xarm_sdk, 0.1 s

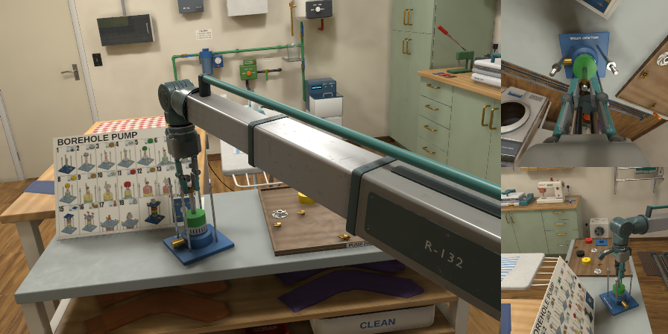R 809 454 174, -1 0 -100, 45 -89 0, 18. Camera -205 356 581, 94 -5 -35, -9 -99 -8
arm.set_servo_cartesian([808.9, 454.2, 173.9, -179.7, 0.3, 26.9])
arm.set_gripper_position(158)

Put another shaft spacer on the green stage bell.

arm.set_servo_cartesian([809.0, 454.2, 135.9, -179.7, 0.3, 26.9])
arm.set_gripper_position(119)
